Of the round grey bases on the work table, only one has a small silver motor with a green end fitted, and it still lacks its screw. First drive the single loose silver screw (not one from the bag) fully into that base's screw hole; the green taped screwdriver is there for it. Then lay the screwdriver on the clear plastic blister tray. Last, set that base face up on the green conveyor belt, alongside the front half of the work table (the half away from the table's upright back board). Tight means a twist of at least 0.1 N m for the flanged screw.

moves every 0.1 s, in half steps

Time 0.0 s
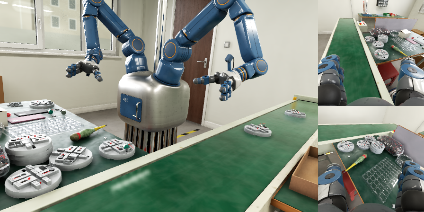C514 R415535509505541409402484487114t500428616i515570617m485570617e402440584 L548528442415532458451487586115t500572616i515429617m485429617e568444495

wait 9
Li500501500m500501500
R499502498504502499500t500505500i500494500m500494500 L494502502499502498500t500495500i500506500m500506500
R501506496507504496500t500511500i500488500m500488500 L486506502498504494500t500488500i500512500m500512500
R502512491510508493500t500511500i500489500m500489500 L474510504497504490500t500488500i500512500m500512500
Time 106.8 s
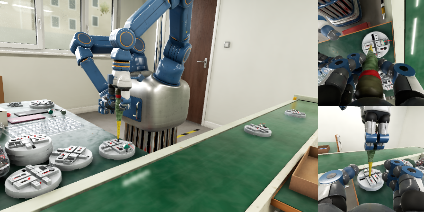C514 R461559463533500406406500467048t500464616i515534618m485534618e400500541 L469549439499600500549500413019t500523615i516481616m484483616e517445475

L502506499500602500500
L502506499500596500500t501488494i487513492m512508495
L501506502500562500500
L501506502500524500500
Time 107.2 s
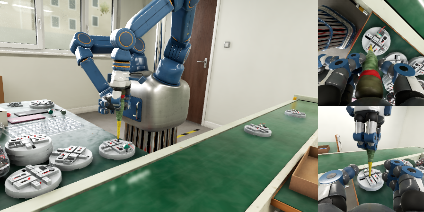C514 R461559462533500406406500467048t500464616i515534618m485534618e400500541 L469549439499600500488500401019t500523615i516481616m484483616e521447473

hold
hold
L500506500500516500500
L500508500500550500500
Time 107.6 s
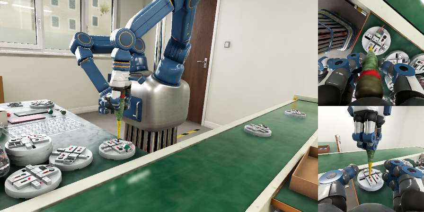C514 R461559463533500406406500467048t500464616i515534618m485534618e400500541 L469549439499600500481500402019t500523615i516481616m484483616e521447473

L500510500498574499500
L502512499498582499500
L502512501500584500500
L502512499500584500500t501487494m513508495
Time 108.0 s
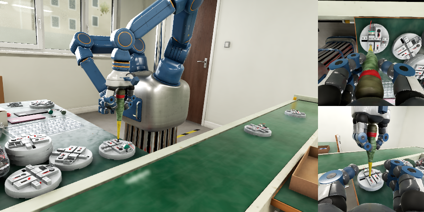C514 R461559463533500406406500467048t500464616i515534618m485534618e400500541 L469549439499600500430499428019t500523615i516481616m484483616e524450471

L502512499500584500500
L500512500500584500500
L500512500498584501500
L502512499498584501500
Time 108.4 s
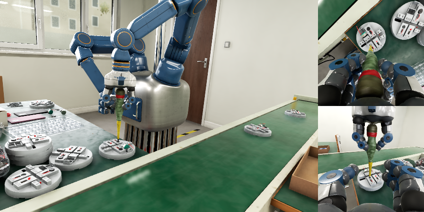C514 R461559463533500406406500467048t500464616i515534618m485534618e400500541 L469549439499600499401499483019t500523615i516481616m484483616e527452469

L502512499500584500500
L502514499500584500500
L500514500500584500500
L501514502500584500500t500487493i501512494m502509496
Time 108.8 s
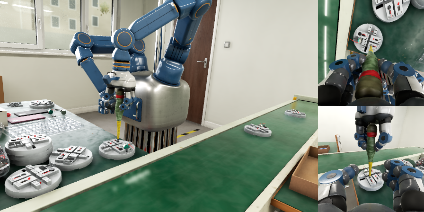C514 R461559463533500406406500467048t500464616i515534618m485534618e400500541 L469549439499600499410499543019t500523615i514481617m482483615e530455468

L502514501500568500500
L502514501500536500500
hold
Li494512494m505508496
